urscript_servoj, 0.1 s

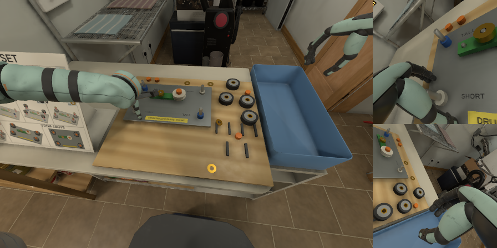R joints 75 78 -26 109 121 -101 50, 527 -251 244, 0 0 -100, 87 50 0, 34, tips 12 16 105, 18 62 105, 3 62 105. L joints 97 73 -91 122 87 -103 148, 522 260 35, 0 0 -100, -77 -64 0, 75, tips 13 3 104, 18 -82 105, 4 -89 104. Torso joints 162. Base. Head 7 42. Camera 196 10 444, 56 9 -82, 12 -99 -3
servoj([1.3063, 1.3632, -0.4457, 1.8965, 2.1088, -1.7652, 0.8776]) # right
rq_move(148) # right
set_thumb([0.012, 0.016, 0.105]) # right
set_index([0.018, 0.062, 0.105]) # right
set_middle([0.003, 0.062, 0.105]) # right
servoj([1.6965, 1.2710, -1.5964, 2.1213, 1.5250, -1.8017, 2.5901]) # left
rq_move(17) # left
set_thumb([0.013, 0.003, 0.104]) # left
set_index([0.018, -0.082, 0.105]) # left
set_middle([0.004, -0.089, 0.104]) # left
set_torso([0.162])
set_base([0.000, 0.000, 0.0000])
set_head([0.1272, 0.7303])

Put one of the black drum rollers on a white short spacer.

set_thumb([0.012, 0.016, 0.104]) # right
set_index([0.018, 0.061, 0.105]) # right
set_middle([0.004, 0.062, 0.105]) # right
servoj([1.7202, 1.2827, -1.5877, 2.1273, 1.5585, -1.8160, 2.5823]) # left
rq_move(25) # left
set_thumb([0.012, 0.003, 0.105]) # left
set_middle([0.004, -0.082, 0.105]) # left
set_base([0.000, 0.000, -0.0002])
